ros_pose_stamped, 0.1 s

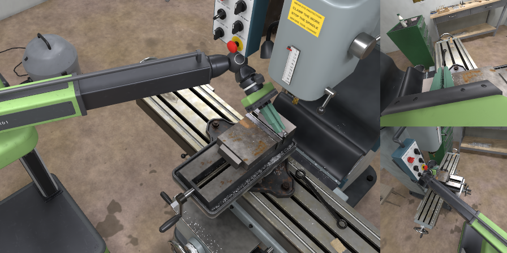R 626 816 1058, 85 0 -53, 0 -100 0, 5. Camera 995 102 2047, -45 40 -80, 65 76 1
pose: {position: {x: 0.6262, y: 0.8158, z: 1.0578}, orientation: {x: 0.875, y: 0.000, z: 0.485, w: 0.002}}
gripper: {position: 0.0051}

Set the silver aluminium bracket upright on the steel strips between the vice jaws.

pose: {position: {x: 0.6260, y: 0.8158, z: 1.0542}, orientation: {x: 0.875, y: 0.000, z: 0.485, w: 0.002}}
gripper: {position: 0.0000}
